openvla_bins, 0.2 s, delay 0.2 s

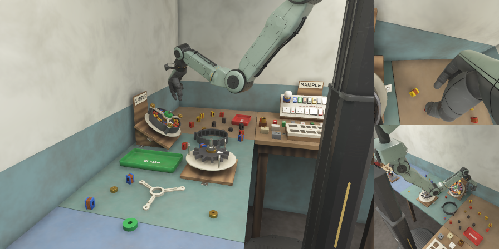R -53 -151 1435, 18 95 24, -46 -14 88, 19, tips 19 30 149, 20 83 150, 8 52 90, -13 48 79. Base. Camera 512, 0 -95 -32

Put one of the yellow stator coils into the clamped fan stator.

126 145 146 123 149 144 41 128 128 128 128 128 128 128 128 128 128 128 128 128 128 128
